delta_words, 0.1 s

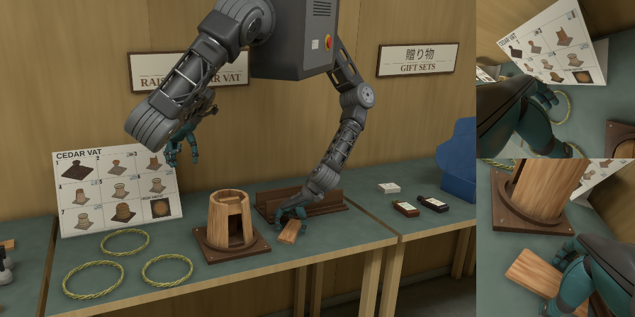R 178 671 1173, 1 100 0, -93 1 37, 69, tips 15 5 125, 24 88 126, 7 88 125, -10 41 66. L -182 430 1188, 12 91 -39, 89 -27 -37, 70, tips 15 -4 124, 24 -89 125, 6 -89 125, -10 -40 66. Base. Camera 692, 0 33 94, 100 1 0

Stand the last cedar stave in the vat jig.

R down 4t500500500i500500500m500500500r500500499 L right 0t500500500i500500500m500500500r500500500 B500500500
